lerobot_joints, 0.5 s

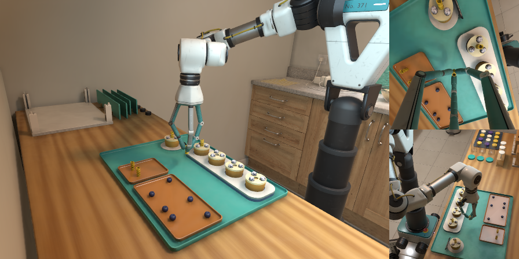R joints 52 56 -68 120 66 -91 -65, 482 -248 74, 1 0 -100, -58 81 -1, 8, tips 0 -10 199, 9 5 200, -9 5 200. Torso joints 482. Base. Camera 901 370 414, -55 -76 -35, -82 57 4
{"j1.pos": 52.3, "j2.pos": 55.8, "j3.pos": -68.5, "j4.pos": 120.5, "j5.pos": 66.2, "j6.pos": -91.0, "j7.pos": -65.2, "grip.pos": 4, "thumb_x.pos": 0.0, "thumb_y.pos": -10.2, "thumb_z.pos": 199.3, "index_x.pos": 8.8, "index_y.pos": 4.8, "index_z.pos": 199.6, "middle_x.pos": -9.0, "middle_y.pos": 4.9, "middle_z.pos": 199.9, "t1.pos": 481.9, "forward.pos": 0.0, "left.pos": 0.0, "turn_left.pos": 0.0}

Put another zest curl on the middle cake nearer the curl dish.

{"j1.pos": 48.1, "j2.pos": 57.4, "j3.pos": -70.2, "j4.pos": 135.8, "j5.pos": 63.0, "j6.pos": -93.9, "j7.pos": -52.2, "grip.pos": 0, "thumb_x.pos": 0.0, "thumb_y.pos": -6.4, "thumb_z.pos": 198.0, "index_x.pos": 3.3, "index_y.pos": 2.0, "index_z.pos": 197.5, "middle_x.pos": -3.5, "middle_y.pos": 1.4, "middle_z.pos": 197.7, "t1.pos": 481.9, "forward.pos": -0.1, "left.pos": -0.1, "turn_left.pos": 0.0}
